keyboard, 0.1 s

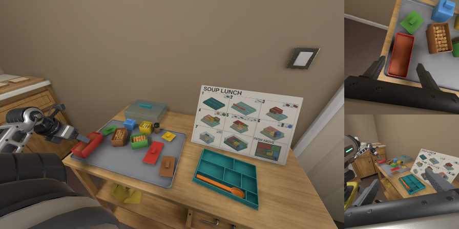R 371 158 -41, -61 15 78, 75 -21 62, 110. L -418 409 412, 12 88 46, 97 0 -25, 76. Base. Head 37 34. Camera 1304, 0 56 83, 100 0 0

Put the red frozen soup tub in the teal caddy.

L> f1
